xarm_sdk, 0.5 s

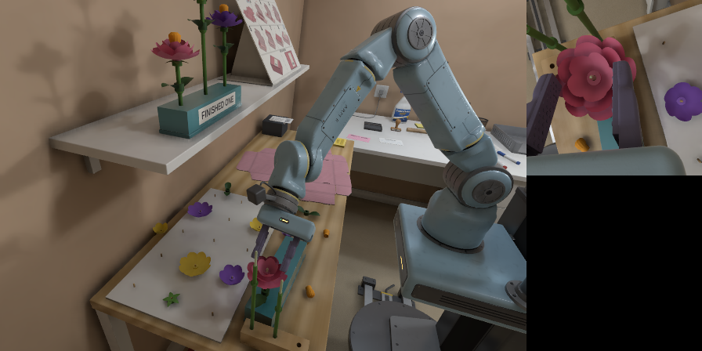R 497 395 156, 12 74 -66, 99 -13 4, 45. Base. Camera 390 753 535, 25 -83 -50, -95 -32 6
arm.set_servo_cartesian([496.9, 395.5, 156.5, 176.9, -48.6, 84.7])
arm.set_gripper_position(533)
base.move(0.0, 0.0, 0.0)

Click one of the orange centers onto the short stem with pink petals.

arm.set_servo_cartesian([498.4, 391.2, 160.5, 176.9, -48.6, 84.7])
arm.set_gripper_position(559)
